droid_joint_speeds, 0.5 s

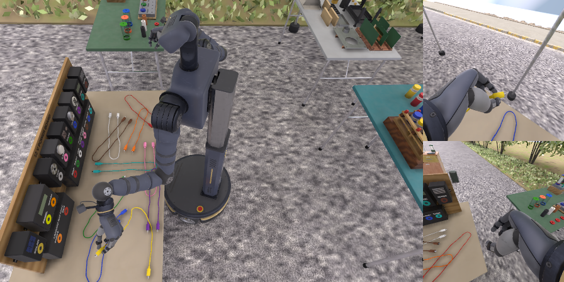R joints -20 51 46 128 74 -80 41, 407 -398 1117, 18 50 -85, 94 -34 0, 13, tips 15 27 124, 16 67 126, 6 43 74, -10 40 66, -22 39 60. L joints -1 14 59 117 -37 -94 102, 175 702 1010, 23 64 -73, 94 -34 0, 4, tips 16 -33 124, 16 -58 126, 7 -45 63, -10 -43 56, -22 -42 51. Torso joints 782. Base. Camera -222 804 2057, 10 -56 -82, -96 -26 6

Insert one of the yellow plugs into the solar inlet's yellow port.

[0.00, 0.00, 0.00, 0.00, 0.00, 0.00, 0.00, 0.87, 0.000, 0.000, 0.000, 0.000, 0.000, 0.000, 0.000, 0.000, 0.000, 0.000, 0.000, 0.000, 0.000, 0.000, 0.000, -0.07, 0.13, -0.04, -0.03, 0.51, 0.25, -0.34, 1.00, 0.000, 0.000, 0.000, 0.000, 0.000, 0.000, 0.000, 0.000, 0.000, 0.000, 0.000, 0.000, 0.000, 0.000, 0.000, 0.001, 0.000, 0.000, 0.000]
